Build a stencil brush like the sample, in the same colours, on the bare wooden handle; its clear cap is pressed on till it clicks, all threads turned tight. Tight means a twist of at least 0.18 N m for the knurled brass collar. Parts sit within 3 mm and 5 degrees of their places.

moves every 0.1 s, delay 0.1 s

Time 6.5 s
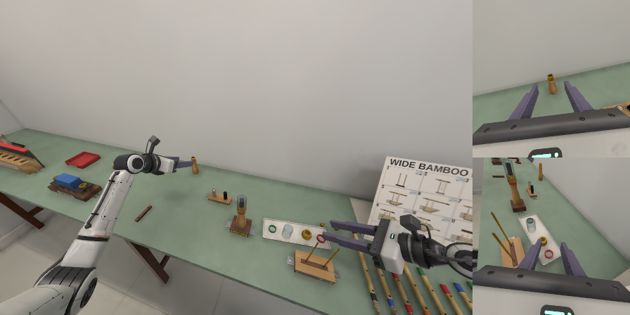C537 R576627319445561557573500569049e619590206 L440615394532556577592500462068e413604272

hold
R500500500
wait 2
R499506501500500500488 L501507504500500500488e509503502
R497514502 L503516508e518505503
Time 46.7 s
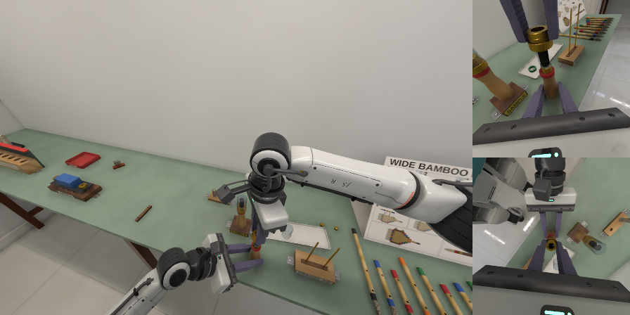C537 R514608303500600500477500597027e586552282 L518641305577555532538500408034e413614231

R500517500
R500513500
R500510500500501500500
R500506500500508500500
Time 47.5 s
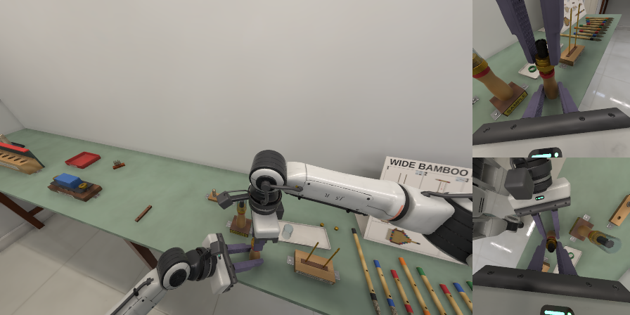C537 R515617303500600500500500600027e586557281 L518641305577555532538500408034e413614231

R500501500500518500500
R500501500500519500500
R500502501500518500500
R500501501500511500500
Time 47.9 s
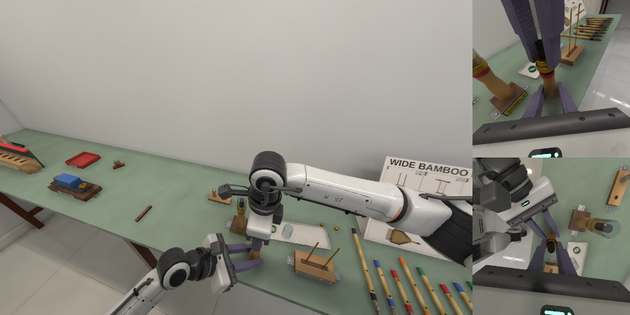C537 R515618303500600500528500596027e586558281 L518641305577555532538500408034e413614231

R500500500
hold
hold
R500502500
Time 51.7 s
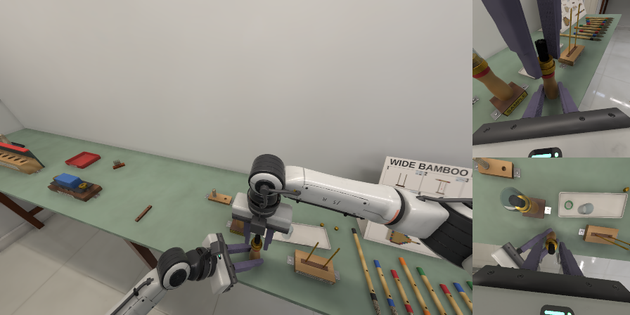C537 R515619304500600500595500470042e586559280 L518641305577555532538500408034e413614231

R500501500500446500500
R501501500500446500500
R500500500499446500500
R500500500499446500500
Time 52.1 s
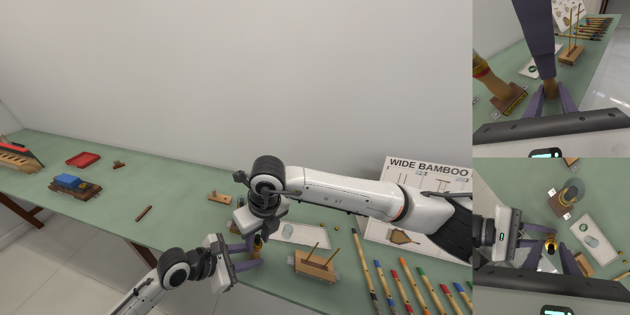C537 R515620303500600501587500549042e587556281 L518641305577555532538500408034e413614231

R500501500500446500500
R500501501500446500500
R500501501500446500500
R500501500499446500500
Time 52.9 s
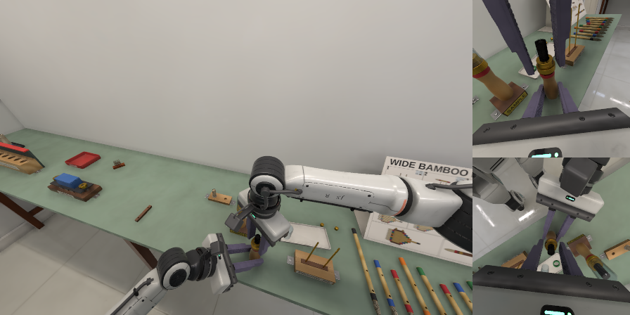C537 R515620303500600500437500577042e587551281 L518641305577555532538500408034e413614231

R500500500500446500500
R500501500499446500500
R500501500499446499500
R500501501500446500500
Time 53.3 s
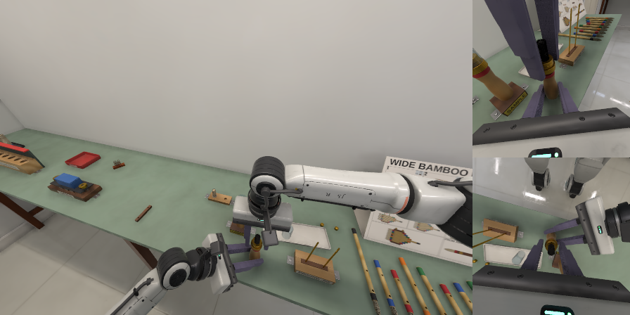C537 R515621303500600500400500507042e587550282 L518641305577555532538500408034e413614231

R500501500500446500500
R500501500500446500500
R500500500500445500500
R500500500500458500500
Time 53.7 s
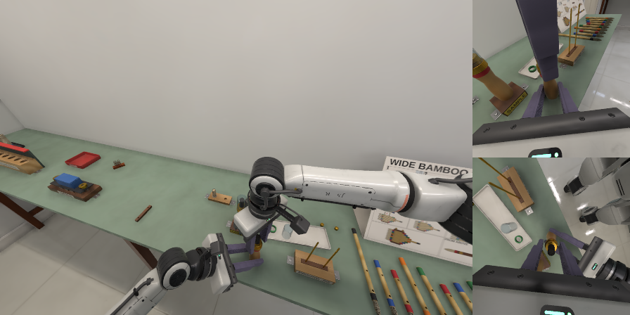C537 R514621303500600500427500432042e587548282 L518641305577555532538500408034e413614231

R500500500500480500500
hold
hold
R500500501500501500486
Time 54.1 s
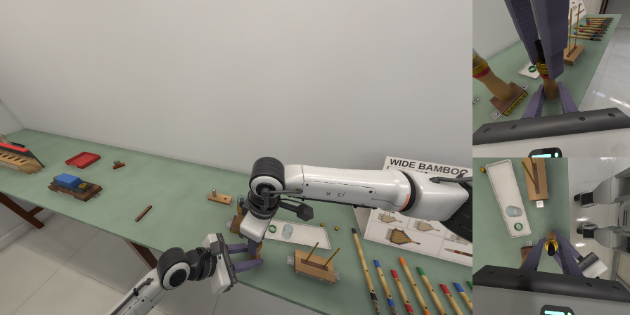C537 R515621303500600500449500414042e587547282 L518641305577555532538500408034e413614231

hold
R500501500500500500500
hold
R500501500500504500500
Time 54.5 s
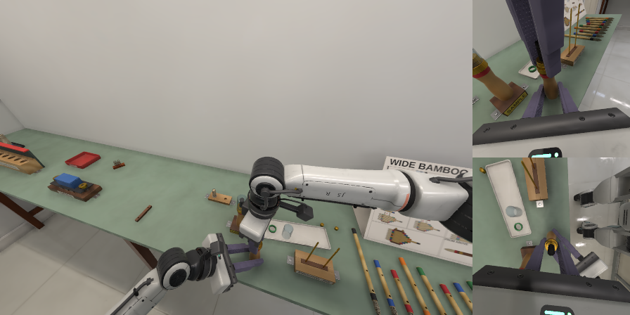C537 R515621304500600500449500414032e587547282 L518641305577555532538500408034e413614231

R500501500500523500500
R500501500500543500500
R500501500500552500500
R500501500500553500500
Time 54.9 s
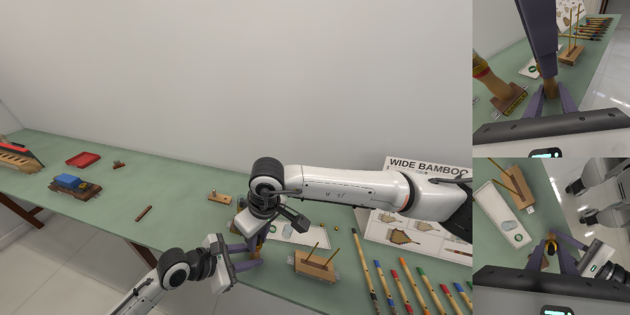C537 R515621304500600500417500444032e587548282 L518641305577555532538500408034e413614231

R500501500500553500500
R500501500500554500500
R500501500500554501500
R500501500500554501500
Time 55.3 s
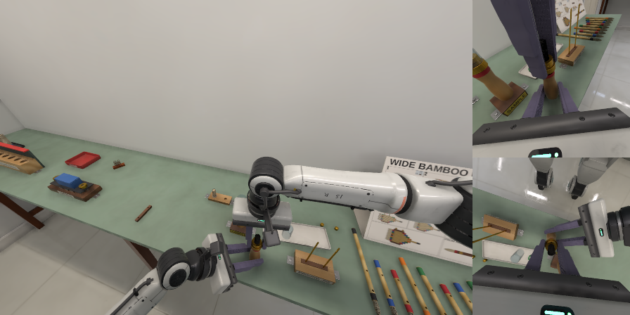C537 R515621304500600500401500511032e586550282 L518641305577555532538500408034e413614231

R500501500500554500500
R500501500500554500500
R499501500501554500500
R499501500501554500500
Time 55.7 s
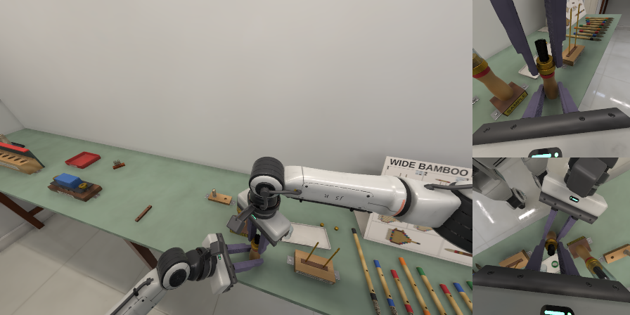C537 R515621303500600500449500586032e587552282 L518641305577555532538500408034e413614231

R499501500500554501500
R500501501500554501500
R500501501501554500500
R499501501501554500500
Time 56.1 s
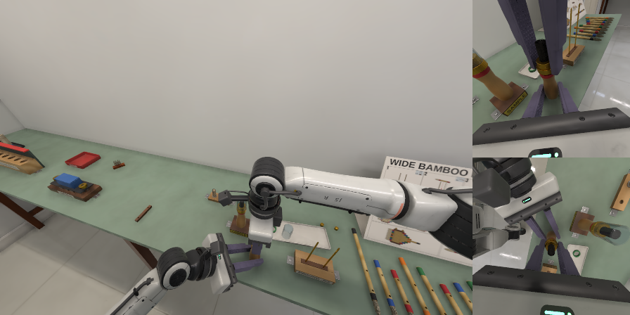C537 R515621303500600500527500596032e587554281 L518641305577555532538500408034e413614231

R499501501501554500500
R500501501501554500500
R500501501501554500500
R500501501501554500500
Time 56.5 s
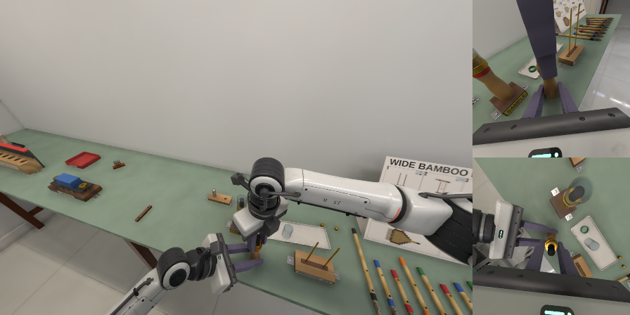C537 R515621303500600500589500546032e586557281 L518641305577555532538500408034e413614231

R500501501500554500500
R500501501500554500500
R500501501501554500500
R500501501501554500500
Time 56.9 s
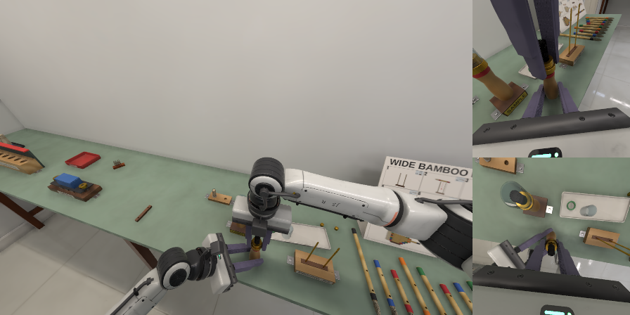C537 R515621303500600500594500467032e586560280 L518641305577555532538500408034e413614231

R500501501500554500500
R500501501500554500500
R500501501500554500500
R500501501500550500500
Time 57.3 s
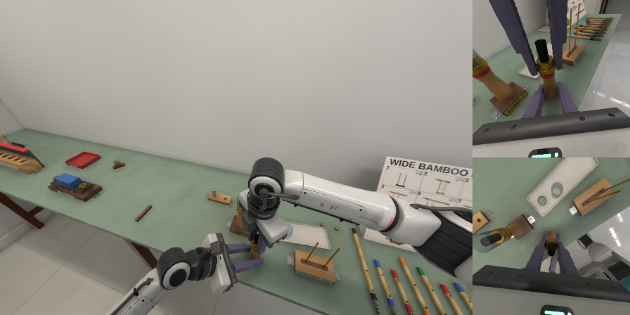C537 R514621303500600500540500408032e585564279 L518641305577555532538500408034e413614231

R501501501500531500500
R501501500500511500500
hold
hold
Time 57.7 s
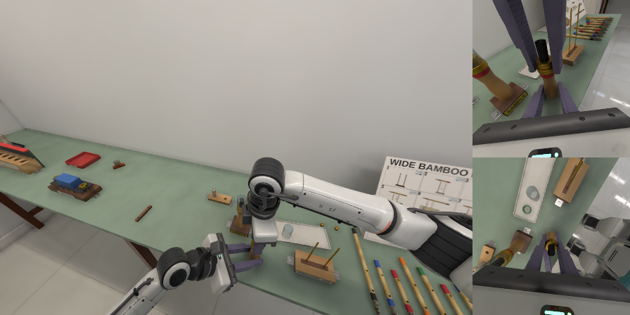C537 R515621303500600500503500400032e585566279 L518641305577555532538500408034e413614231

R500501500500500500510
R500501500500500500509
hold
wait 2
R500500501
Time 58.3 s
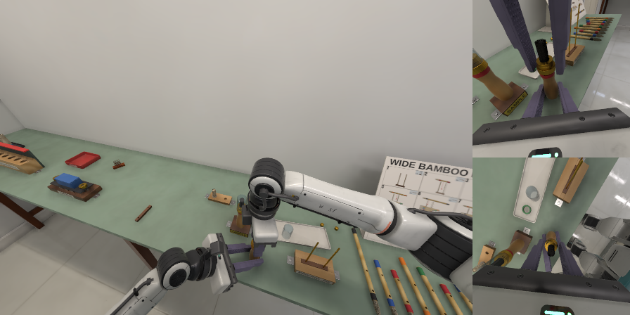C537 R515621303500600500503500400041e585566279 L518641305577555532538500408034e413614231

R500499501500496500500
R500499500500477500500
R500500500500457500500
R500500501500448500500
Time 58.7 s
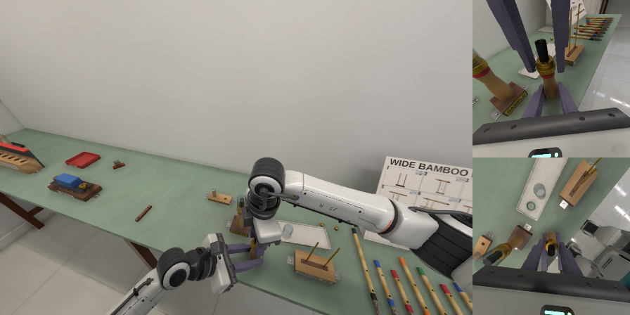C537 R515621303500600500527500404041e585565279 L518641305577555532538500408034e413614231

R500500500500447500500
R500500500500446500500
R500500500500446500500
R500500500500446500500
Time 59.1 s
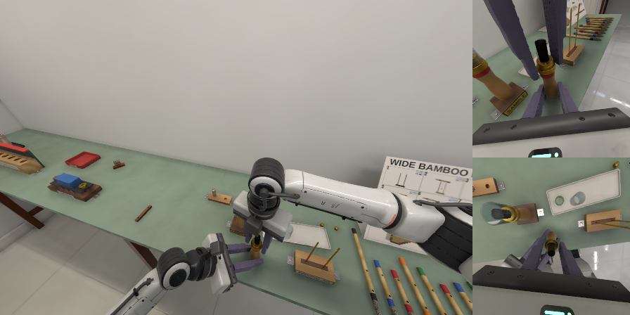C537 R515621304500600500583500444041e586561280 L518641305577555532538500408034e413614231

R500500501500446500500
R500500500500446500500
R500500500499447500500
R500500500499447500500
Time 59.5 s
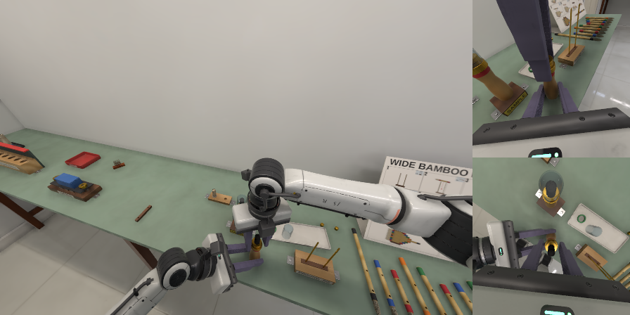C537 R515621303500600500595500532041e586558281 L518641305577555532538500408034e413614231

R500500501500446500500
R500500500500446500500
R500500500500446500500
R500500500500446500500
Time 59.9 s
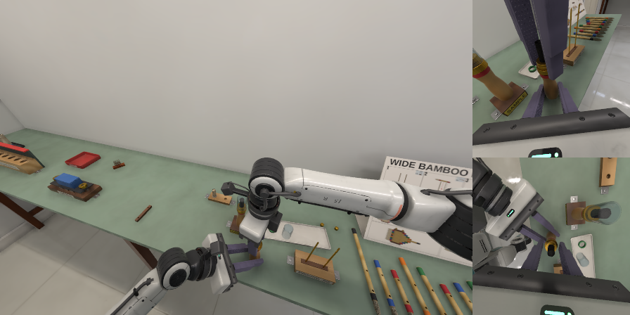C537 R515621304500600500551500586041e587555281 L518641305577555532538500408034e413614231

R500500500499446500500
R500500500499446500500
R500501500500446500500
R500500501500446500500
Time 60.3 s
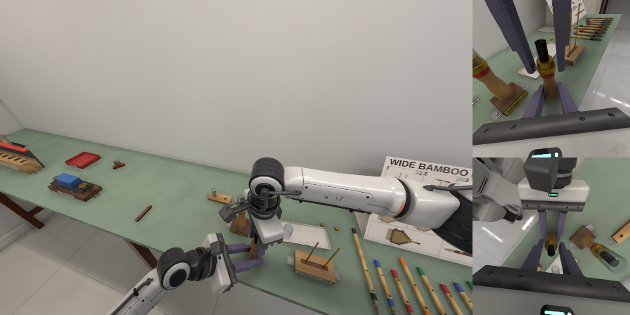C537 R515621303500600500462500593041e587552281 L518641305577555532538500408034e413614231

R500500501500447500500
R500500500500447500500
R500500499499446500500
R500500500499446500500
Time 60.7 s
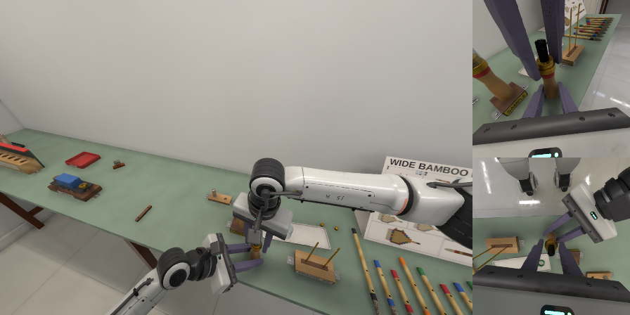C537 R515621303499600500407499536041e587550282 L518641305577555532538500408034e413614231

R500500501500446500500
R500500501500446500500
R500500500500446499500
R500500500500446499500
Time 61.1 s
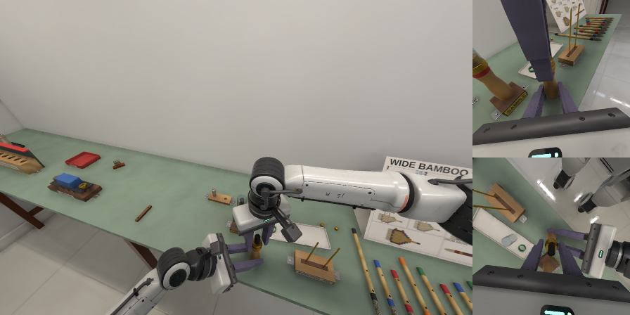C537 R515621304499600500410499457041e587548282 L518641305577555532538500408034e413614231

R500500500500450500500
R500500500500469500500
R501500500500489500500
R500500500
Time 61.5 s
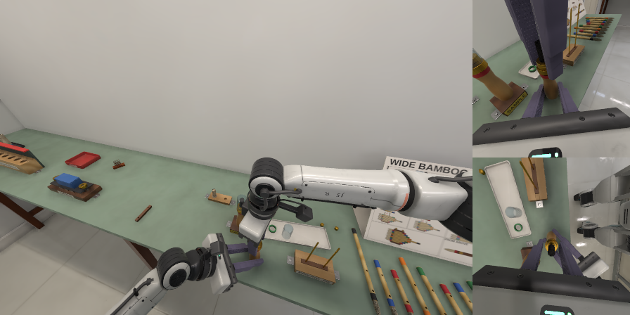C537 R515621303500600500449500414041e586547282 L518641305577555532538500408034e413614231

hold
R500500500500501500486
hold
R500500500500500500500
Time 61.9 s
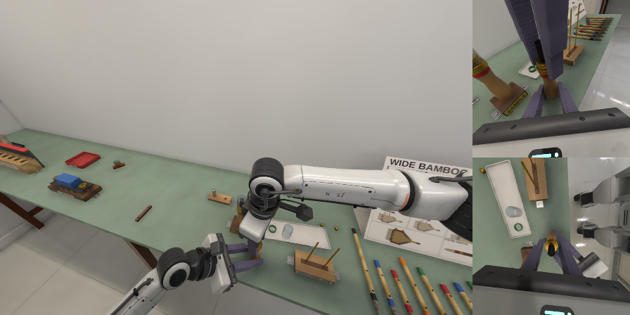C537 R515621303500600500448500414041e587547282 L518641305577555532538500408034e413614231

hold
hold
hold
R500501501500504500500
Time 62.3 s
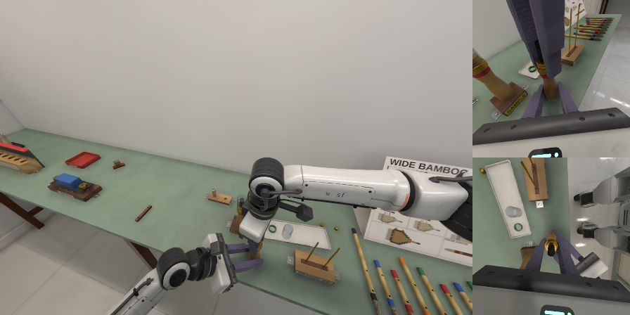C537 R515621303500600500449500414032e587547282 L518641305577555532538500408034e413614231

R500501501500523500500
R500501501500543500500
R500501501500552500500
R500501501501553500500
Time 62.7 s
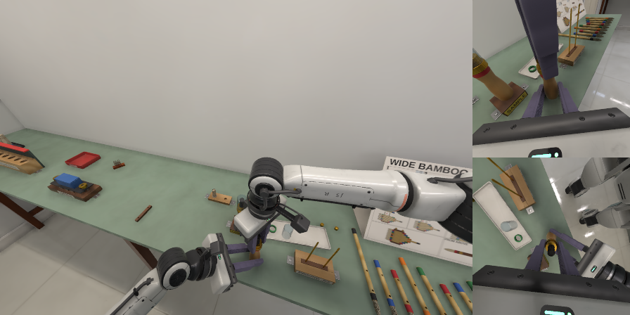C537 R514623305500600500417500444032e586550284 L517643306577555532538500407034e412616233

R500501501501554500500
R500501501501554501500
R500501501500554501500
R500501501500554500500
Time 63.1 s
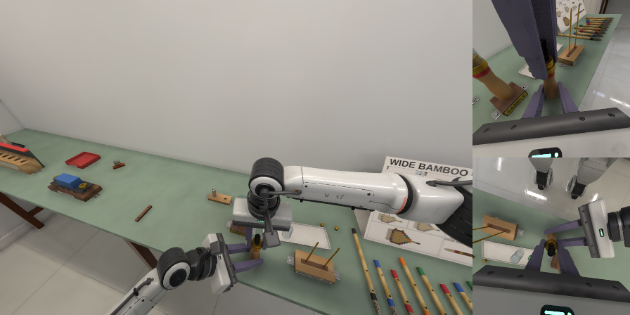C537 R514623305500600500402500522032e586551283 L517643306577555532538500407034e412616233

R500501501500554500500
R500501500501554500500
R500501500501554500500
R500501501500554500500
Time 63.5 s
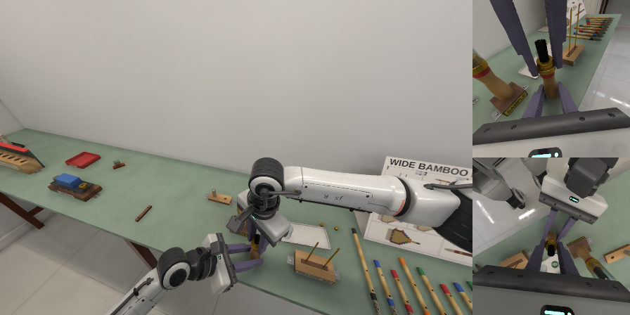C537 R514623305500600500449500586032e586553283 L517643306577555532538500407034e412616233

R500501501500554501500
R500501500501554500500
R500501500501554500500
R500501501501554500500
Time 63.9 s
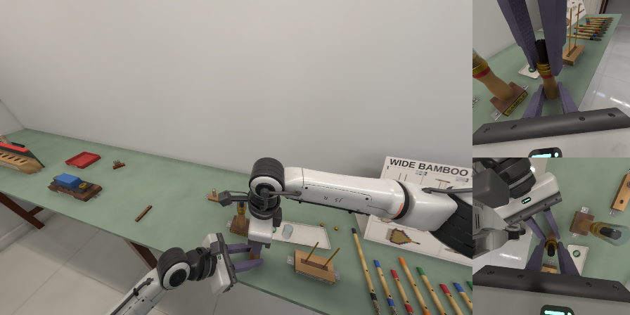C537 R514624305500600500528500596032e586556283 L517643306577555532538500407034e412616233

R500501501500554500500
R500501500500553500500
R500501500501553500500
R500501500501554500500
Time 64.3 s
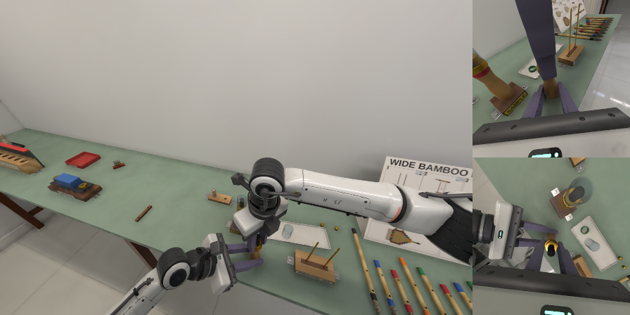C537 R515621303500600500589500546032e587556281 L518641305577555532538500408034e413614231

R500501500500554500500
R500501500500554500500
R500501500500554500500
R500501500500554500500
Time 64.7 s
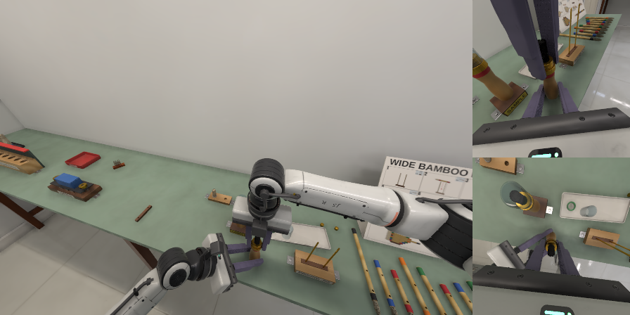C537 R515622303500600501594500467032e586559280 L518641305577555532538500408034e413614231

R500501500500554500500
R500501500500554500500
R500501500500554500500
R500501500500550500500
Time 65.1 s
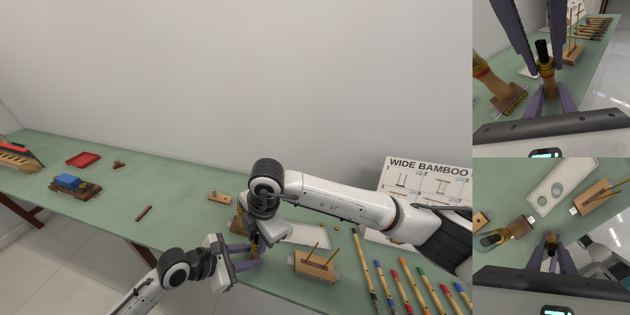C537 R515622303500600500540500409032e585563279 L518641305577555532538500408034e413614231

R500501500500531500500
R500501500500511500500
hold
hold
